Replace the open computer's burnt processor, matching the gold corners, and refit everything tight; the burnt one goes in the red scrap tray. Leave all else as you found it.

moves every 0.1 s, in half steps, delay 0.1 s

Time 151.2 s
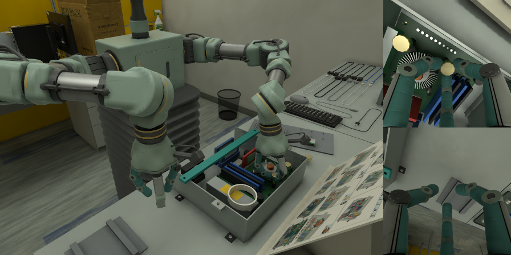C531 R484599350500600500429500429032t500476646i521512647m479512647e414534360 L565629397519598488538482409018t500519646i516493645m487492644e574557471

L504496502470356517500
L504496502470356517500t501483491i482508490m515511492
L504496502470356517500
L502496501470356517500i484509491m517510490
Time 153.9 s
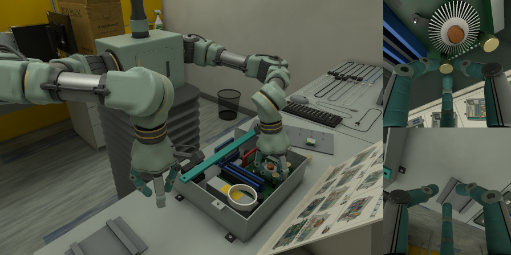C531 R484599350500600500429500429032t500476646i521512647m479512647e414534360 L566628397519597487577493564026t500520645i517488645m480489647e575571473

L498494504528636482500m501501500
L500496504528636482500
L501496503526636482500i500501500
L501496503526636483500
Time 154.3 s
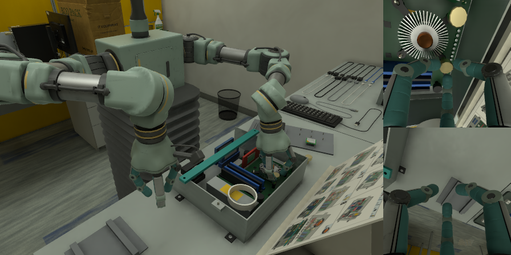C531 R484599350500600500429500429032t500476646i521512647m479512647e414534360 L566627397519597488597479486025t500520645i516489644m480489648e575564472

L499498502526636483500
L498498504526636482500
L498498504526636482500t500501500i501500500m498499499
L498496504526636482500t500502500i502499501m499499499
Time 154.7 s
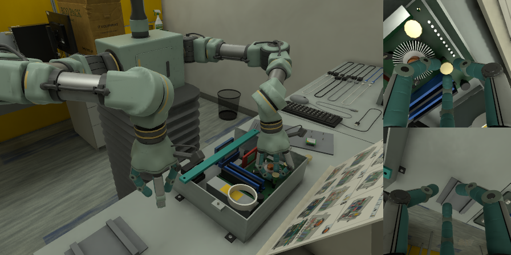C531 R484599350500600500429500429032t500476646i521512647m479512647e414534360 L566627397519597487553479418025t500520645i516490645m480489648e574558472

L500496504528636482500t500503501i503499502
L501498503528636482500i503499502
L501498503526636482500t500502501
L499498502526636483500
